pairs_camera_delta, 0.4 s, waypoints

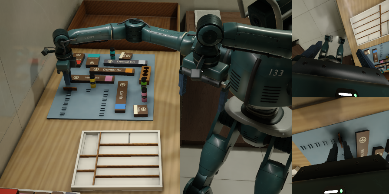R -335 -71 1532, 1 78 63, 3 -63 78, 19. L 153 4 973, 0 78 62, -80 -37 48, 110. Base. Camera 956, 0 -78 -62

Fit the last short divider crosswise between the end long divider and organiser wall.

R: position x=+1 y=+26 z=+20 | base forward=+0 left=+0 turn_left=+0.0
